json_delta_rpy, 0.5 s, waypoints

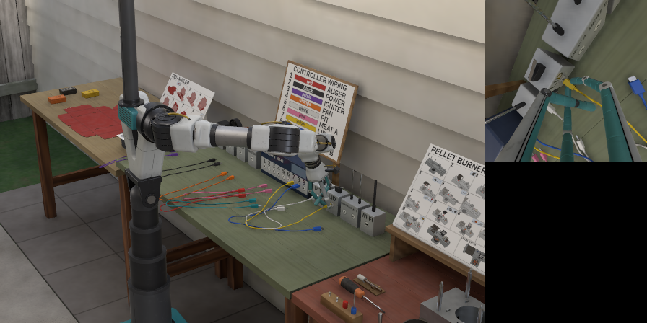R 646 -263 51, 41 4 -91, -91 -10 -41, 42, tips 0 54 154, 11 10 201, -9 10 201. Base. Camera -908 -2318 1330, 46 80 -40, 87 -50 0

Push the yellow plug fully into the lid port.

{"arm": {"position": {"x": 1.6, "y": 0.1, "z": -0.1}, "rotation": {"roll": 0.0, "pitch": -0.2, "yaw": 0.0}, "grip": 0.29, "thumb": {"thumb_x": 0.0, "thumb_y": -0.3, "thumb_z": 0.1}, "index": {"index_x": 6.3, "index_y": 1.1, "index_z": -1.0}, "middle": {"middle_x": -7.6, "middle_y": 1.3, "middle_z": -1.1}}}
